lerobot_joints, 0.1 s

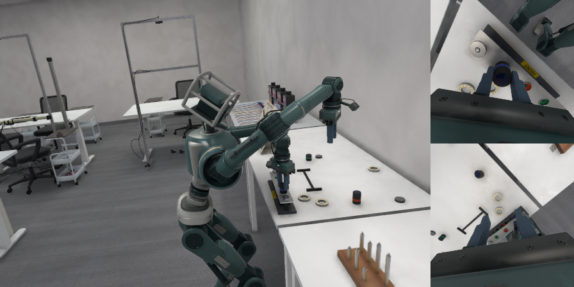R joints 137 31 -117 65 -54 106 65, 499 -245 328, 1 1 -100, -57 -82 -1, 49. L joints 97 -13 -85 85 -83 94 -56, 319 -160 99, 0 0 -100, -42 91 0, 32. Torso joints 320. Base. Camera 13 -1384 747, 2 95 -32, 99 -6 -11
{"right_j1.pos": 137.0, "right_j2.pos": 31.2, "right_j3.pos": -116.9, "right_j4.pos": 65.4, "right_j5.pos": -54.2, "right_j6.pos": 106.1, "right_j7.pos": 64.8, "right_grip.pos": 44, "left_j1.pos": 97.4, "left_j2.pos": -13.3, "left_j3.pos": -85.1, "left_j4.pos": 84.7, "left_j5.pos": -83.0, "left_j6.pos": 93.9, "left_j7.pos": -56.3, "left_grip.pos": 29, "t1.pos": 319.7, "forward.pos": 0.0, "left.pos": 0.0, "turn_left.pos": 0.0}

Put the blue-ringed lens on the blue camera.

{"right_j1.pos": 137.0, "right_j2.pos": 31.2, "right_j3.pos": -116.9, "right_j4.pos": 65.4, "right_j5.pos": -54.2, "right_j6.pos": 106.1, "right_j7.pos": 64.8, "right_grip.pos": 44, "left_j1.pos": 96.6, "left_j2.pos": -13.4, "left_j3.pos": -84.5, "left_j4.pos": 84.7, "left_j5.pos": -83.9, "left_j6.pos": 94.6, "left_j7.pos": -81.5, "left_grip.pos": 25, "t1.pos": 319.7, "forward.pos": -0.1, "left.pos": -0.1, "turn_left.pos": 0.0}
